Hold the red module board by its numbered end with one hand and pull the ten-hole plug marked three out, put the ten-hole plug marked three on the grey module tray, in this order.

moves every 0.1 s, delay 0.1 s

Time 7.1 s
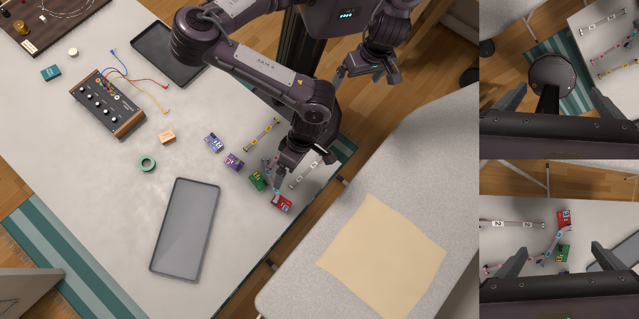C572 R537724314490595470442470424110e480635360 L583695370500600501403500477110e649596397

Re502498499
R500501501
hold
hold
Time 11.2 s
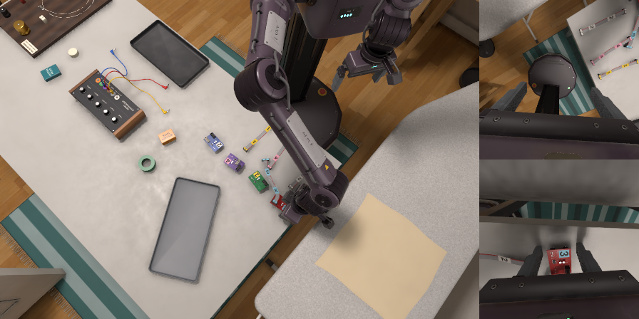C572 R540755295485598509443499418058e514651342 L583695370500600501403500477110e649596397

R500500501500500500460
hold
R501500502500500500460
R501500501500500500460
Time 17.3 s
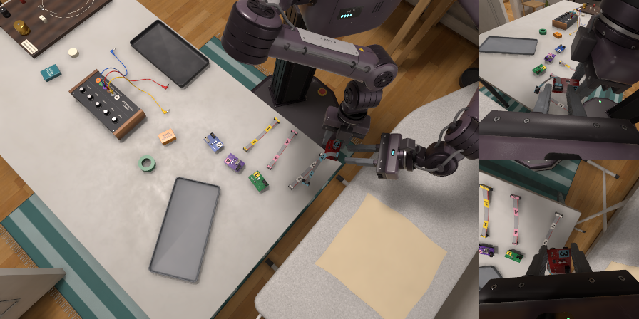C572 R571718334495598483596500472039e507621351 L576708323417550524528500596026e669663376

L498501502
L496502502
L492504503500501500500
L490505504
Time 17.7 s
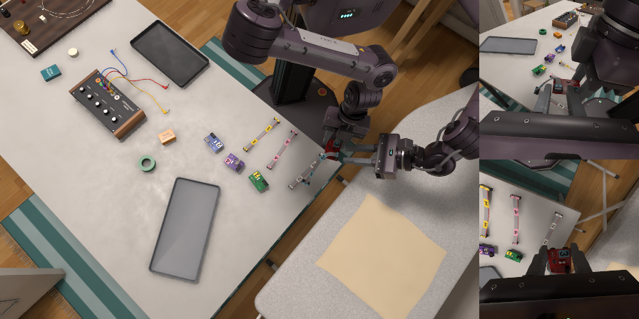C572 R571718334495598483596500472039e507621351 L574708323417550524528500596026e668663375

L490506504
L491506504
L494504503
L497502503
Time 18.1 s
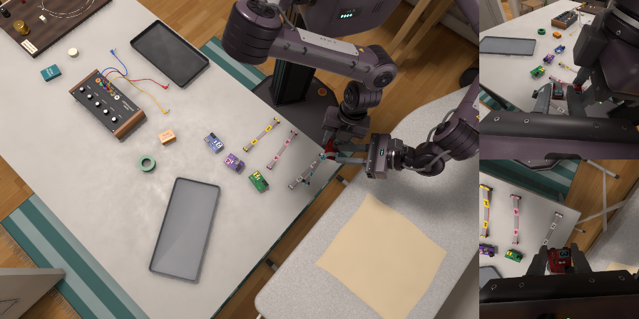C572 R571718334495598483596500472039e507621351 L570711324417550525528500596026e666665375

L499502502
hold
hold
L500500502500500500474
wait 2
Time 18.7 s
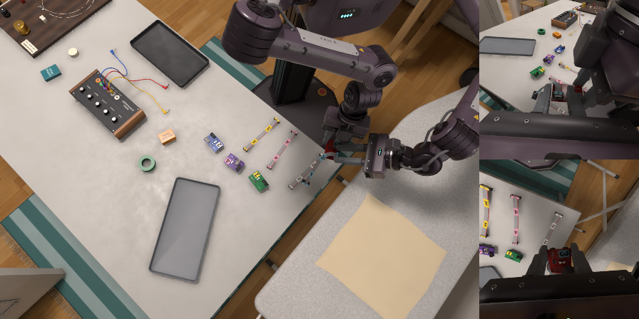C572 R571718334495598483596500472039e507621351 L569711324417550525528500596026e666666374

hold
hold
hold
hold
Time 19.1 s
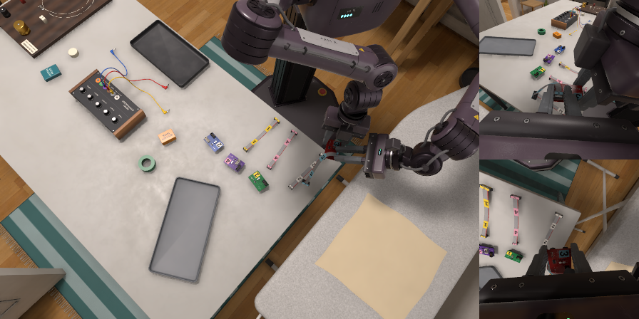C572 R571718334495598483596500472039e507621351 L569711324417550524528500596016e666666375

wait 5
L500499502503500500500
L500498502506500499500
L500498501507500498500
L500499502505500498500
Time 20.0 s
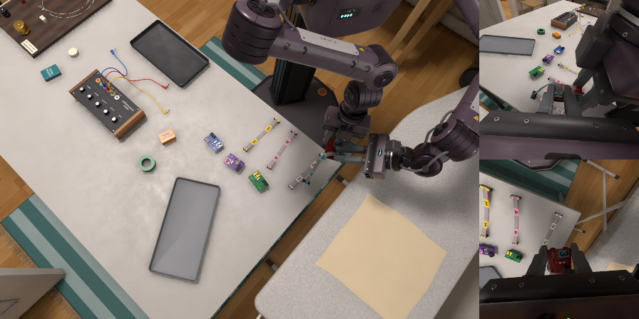C572 R571718334495598483596500472039e507621351 L569710324417550526528496596016e664665374

L500499502499500500500
L500498503492501503500e510498504
L501498504488501504500
L501498504489500503500
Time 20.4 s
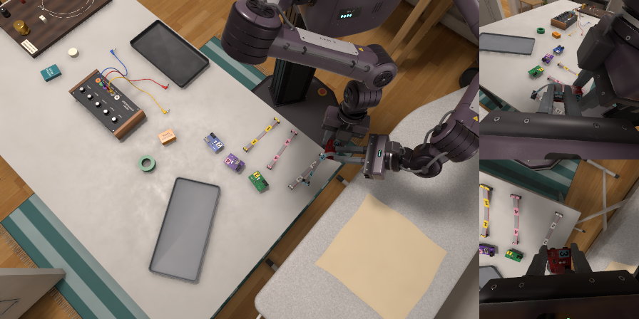C572 R571718334495598482596500472039e507621352 L569710324417550526528498596016e665664374

L501498502498500501500
L500499501507501499500
L499499500511501497500
L499499501510500497500
